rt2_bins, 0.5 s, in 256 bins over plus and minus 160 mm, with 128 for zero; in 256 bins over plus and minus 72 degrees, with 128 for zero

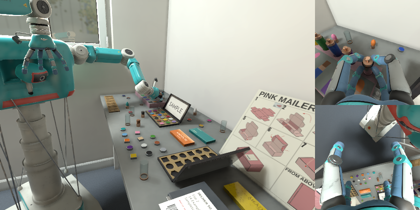R 289 26 306, 0 0 -100, 0 100 0, 126, tips 0 -73 123, 72 0 123, 0 72 123, -72 0 123. L 341 702 77, 0 90 -43, 71 30 64, 28, tips 0 20 122, 18 0 122, 0 -22 122, -24 0 122. Base. Camera 1032 -212 402, -58 74 -33, 78 63 4

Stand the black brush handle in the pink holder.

0 128 128 128 128 128 128 0 128 128 128 128 128 128 128 128 128 128 128 128 128 128 127 128 128 128 184 128 140 132 144 130 135 128 108 137 108 130 137 128 128 128
